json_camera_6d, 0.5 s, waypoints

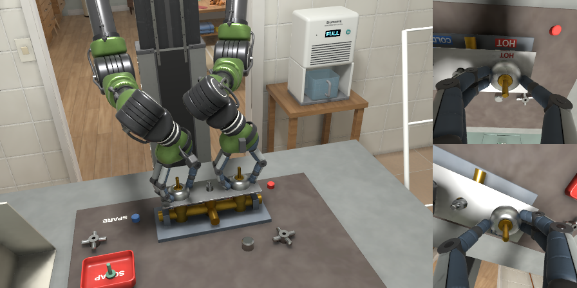R -90 105 954, 4 86 51, -75 36 -55, 47, tips 0 -32 145, 12 31 147, -12 32 146. L 56 86 977, 4 86 51, 98 -12 13, 47, tips 0 32 145, 12 -31 146, -12 -32 147. Base. Camera 693, -4 -86 -51
{"right": {"position": [-0.090, 0.105, 0.954], "rotation": [0.658, 0.361, -0.661, -0.752, 0.360, -0.553], "gripper": 0.047, "thumb": [0.000, -0.032, 0.145], "index": [0.012, 0.031, 0.147], "middle": [-0.012, 0.032, 0.146]}, "left": {"position": [0.056, 0.086, 0.977], "rotation": [-0.170, -0.495, 0.852, 0.985, -0.121, 0.126], "gripper": 0.047, "thumb": [0.000, 0.032, 0.145], "index": [0.012, -0.031, 0.146], "middle": [-0.012, -0.032, 0.147]}, "base": [0.000, 0.000, 0.000]}

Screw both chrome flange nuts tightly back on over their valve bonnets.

{"right": {"position": [-0.090, 0.105, 0.954], "rotation": [0.056, 0.507, -0.860, -0.998, 0.060, -0.030], "gripper": 0.027, "thumb": [0.000, -0.018, 0.142], "index": [0.012, 0.020, 0.145], "middle": [-0.012, 0.022, 0.145]}, "left": {"position": [0.055, 0.086, 0.977], "rotation": [0.479, -0.467, 0.744, 0.877, 0.218, -0.428], "gripper": 0.028, "thumb": [0.000, 0.019, 0.143], "index": [0.012, -0.022, 0.145], "middle": [-0.012, -0.022, 0.145]}, "base": [0.000, 0.000, -0.001]}
